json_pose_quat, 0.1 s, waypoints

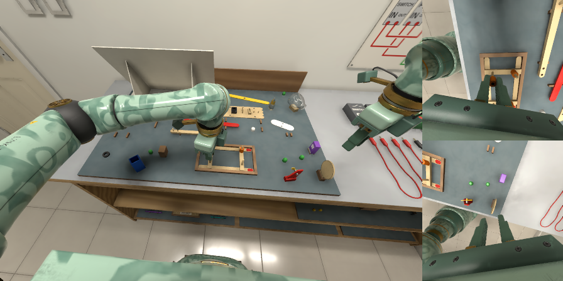R 422 -329 188, 0 0 -100, 51 -86 0, 25. L 430 36 77, 0 0 -100, 97 -25 0, 14. Base. Camera 144 7 511, 62 6 -78, 9 -100 0
{"right": {"position": [0.422, -0.329, 0.188], "rotation": [0.001, -0.964, -0.265, 0.002], "gripper": 0.025}, "left": {"position": [0.430, 0.036, 0.077], "rotation": [0.000, -0.789, -0.614, 0.000], "gripper": 0.014}, "base": [0.000, 0.000, 0.000]}

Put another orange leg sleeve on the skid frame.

{"right": {"position": [0.422, -0.328, 0.188], "rotation": [0.001, -0.965, -0.261, 0.001]}, "left": {"position": [0.430, 0.037, 0.071], "rotation": [-0.004, -0.789, -0.614, 0.002], "gripper": 0.000}}
